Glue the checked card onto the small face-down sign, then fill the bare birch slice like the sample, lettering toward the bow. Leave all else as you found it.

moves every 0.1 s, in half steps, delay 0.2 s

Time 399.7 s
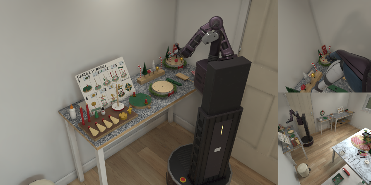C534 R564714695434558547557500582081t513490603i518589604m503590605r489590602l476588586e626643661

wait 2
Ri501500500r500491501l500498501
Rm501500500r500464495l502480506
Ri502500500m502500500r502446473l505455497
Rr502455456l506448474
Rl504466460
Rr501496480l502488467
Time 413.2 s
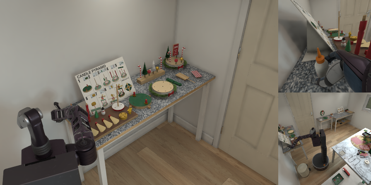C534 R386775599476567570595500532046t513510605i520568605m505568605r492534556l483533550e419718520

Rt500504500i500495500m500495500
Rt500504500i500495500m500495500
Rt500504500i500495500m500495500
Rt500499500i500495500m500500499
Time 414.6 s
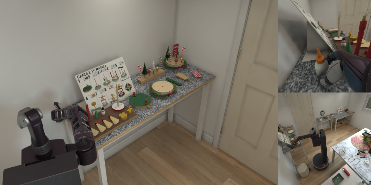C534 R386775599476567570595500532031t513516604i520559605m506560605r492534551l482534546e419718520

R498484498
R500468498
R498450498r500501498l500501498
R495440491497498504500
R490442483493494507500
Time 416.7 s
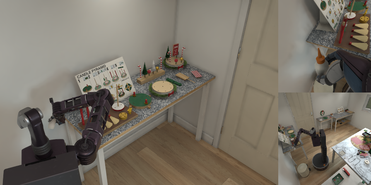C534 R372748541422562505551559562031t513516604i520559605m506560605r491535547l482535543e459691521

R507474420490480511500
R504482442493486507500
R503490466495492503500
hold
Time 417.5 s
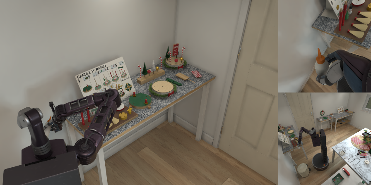C534 R373741520417553486533570563031t513516604i520559605m506560605r491535547l482535543e467690519

hold
hold
hold
R498500498
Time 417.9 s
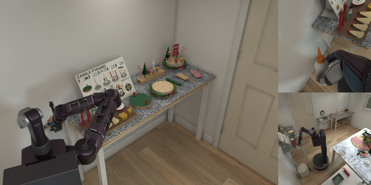C534 R373741520417553486533570563031t514516604i520559605m505560605r491536547l482535543e467690519

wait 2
Rt500520495
hold
B500498501
B501493502
B501488503
B501484503
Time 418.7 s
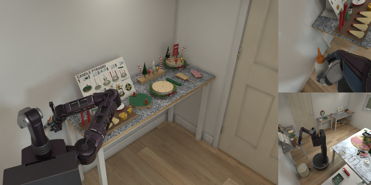C534 R373741520417553485533570564031t514516604i520559605m505560605r491536547l482535543e467690519

B501480505
B502475506
B503471507
B503467508
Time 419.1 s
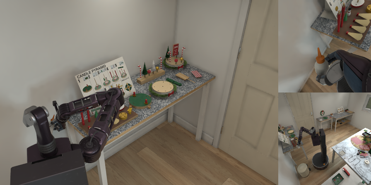C534 R378741523417553485533570564031t514516604i520559605m505560605r491536547l482535543e472690522

B503463510
B503459511
B504455511
B504452512
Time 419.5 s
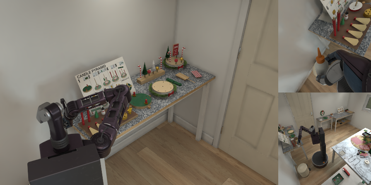C534 R388741528417553483531570565031t514516604i520559605m505560605r491536547l482535543e481690529

B504449513
B505445514
B505442515
R502500500 B505441515
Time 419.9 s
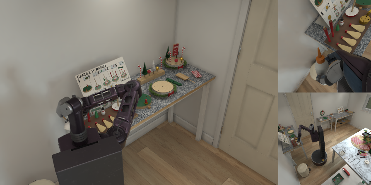C534 R402741536418553480529570566031t514516604i520559605m505560605r491536547l482535543e496690541

B506438516
B506435516
B506435516
B506434517
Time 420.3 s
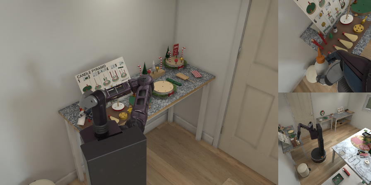C534 R420741546419553476526570567031t514516604i520559605m505560605r491536547l482535543e513690556

B507432518
Rt500520495 B506431518
B506431517
B506432517
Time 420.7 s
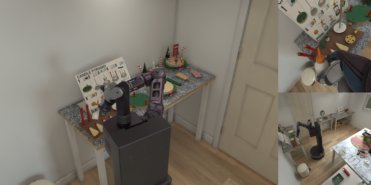C534 R441741561420553471522570568031t514516604i520559605m505560605r491536547l482535543e536690578

B506432517
B506432517
B506432517
B506434517
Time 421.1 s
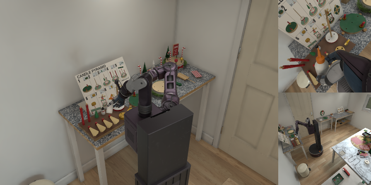C534 R461741576422553467518570569031t513516604i520559605m505560605r491536547l482535543e554690597

B506435517
B506436516
B506439515
B505442515
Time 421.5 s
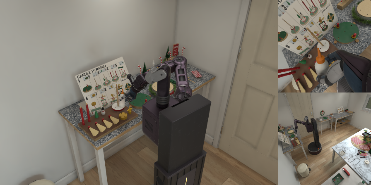C534 R476741589423553464515570570031t513516604i520559605m505560605r491536547l482535543e566690612

B505444515
B505447513
B505451512
B504454512
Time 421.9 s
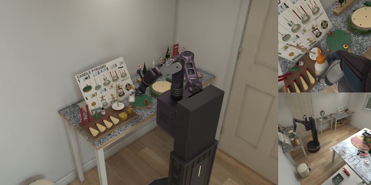C534 R493741604425553460512570571031t513516604i520559605m505560605r491536547l482535543e583690634

B503457511
B503460510
B503464509
B503469508
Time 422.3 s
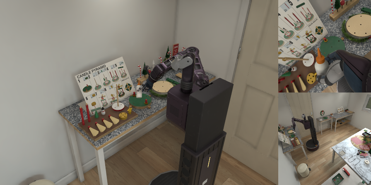C534 R504741616427553457509570571031t513516604i520559605m505560605r491536547l482535543e593690648

B502473507
B502478506
B501482505
B501486503
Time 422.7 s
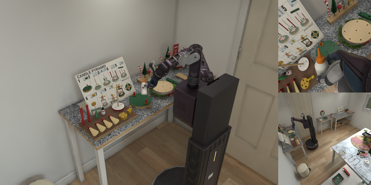C534 R510741623428553456508570571031t513516604i520559605m505560605r491536547l482535543e597690655

B501490502
hold
hold
hold
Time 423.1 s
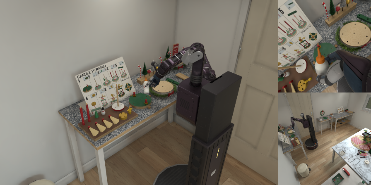C534 R514741626428553455507570571031t513516604i520559605m505560605r491536547l482535543e601690660

hold
hold
R502500502496500501500
R499500504491502505500
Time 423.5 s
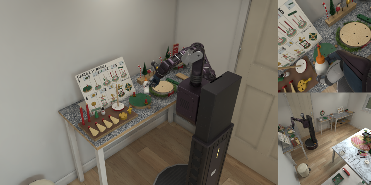C534 R514741626428553455507570571031t513516604i520559605m505560605r491536547l482535543e601690660

R501500510483504508500
R502500514474504511500
R503502521468506514500
R505500525466508515500
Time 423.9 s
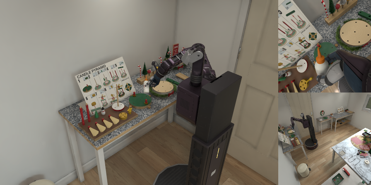C534 R514741628426549453506574567031t513516604i520559605m505560605r491536547l482535543e603692661

R504500529466510515500
R506500531466510515500
R507502535466512515500i498490497
R511500538466512515500
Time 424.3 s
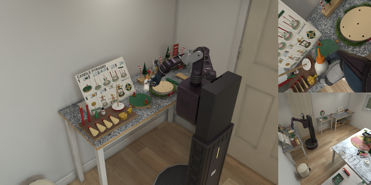C534 R514741633420529448501588548031t513516604i520559605m505560605r491536547l482535543e613699662

R512502542466514515500
R512502544468516514500
R514504546468518514500
R517504549468520514500
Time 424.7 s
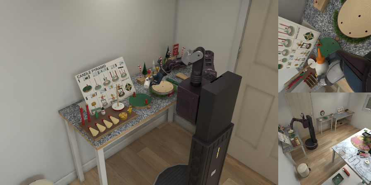C534 R516741642413505452493597523031t513516604i519559605m505560605r491536547l482535543e623707661

R521506553470520514500
R521508555470522512500
R522510558470522512500
R526510560470524512500
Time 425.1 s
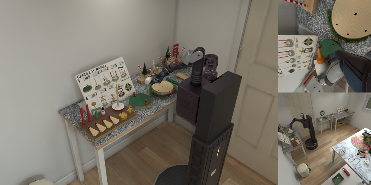C534 R519741651408489463486599506031t513516604i519559605m505560605r491536547l482535543e629712659

R530512561472524512500
R534516563472526512500
R536518563472528510500
R537520566472528510500
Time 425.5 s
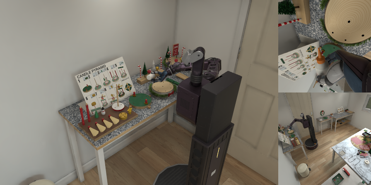C534 R525743664405476481478597488031t513516604i519559605m505560605r491536547l482535543e635718656

R541520566475528509500
R545522569477530509500
R549524567479532509500
R553526568479534509500
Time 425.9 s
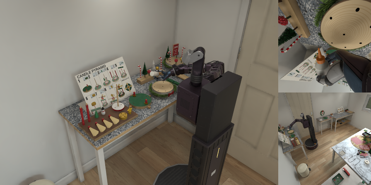C534 R534747680406467508466591475031t513516604i519559605m505560605r491536547l482535543e642724652

R557528566479534507500
R559528567479534505500e520500489
R566528566481534505500e520504487
R568528566483536506500e520506485
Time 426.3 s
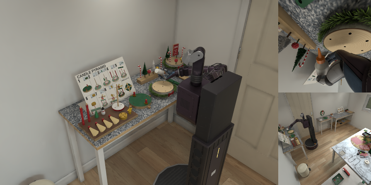C534 R544752693412465531456585471031t513516604i519559605m505560605r491536547l482535543e645726650

R572530562483536504500
R576528561485536504500
R581528560486538502500
R581528556488538502500
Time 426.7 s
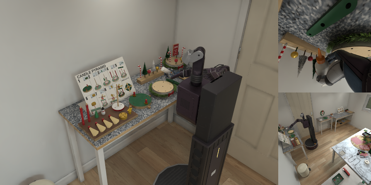C534 R558758707423467555446579472031t513516604i519559605m505560605r491536547l482535543e649727647

R578524551490536501500
R573520544492532501500
R554514532494524499500
R535510521496516499500
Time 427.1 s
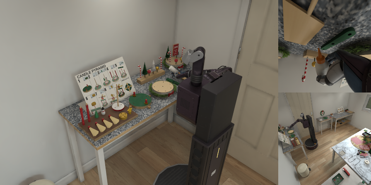C534 R575764719440472575439576480031t513516604i519559605m505560605r491536547l482535543e653728644

R517504510498508500500
R506500503500504500500
hold
hold
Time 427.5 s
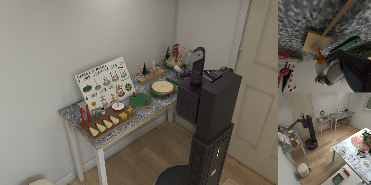C534 R584767725450475583437576485031t513516604i519559605m505560605r491536547l482535543e654729642

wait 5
R498498498
hold
hold
R496504497
R494510499
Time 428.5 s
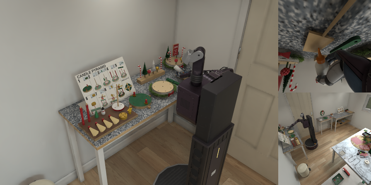C534 R584767725451474583437576486031t513516604i519559605m505560605r491536547l482535543e654729642

R492516499
R490518501
R492518501
R491510505
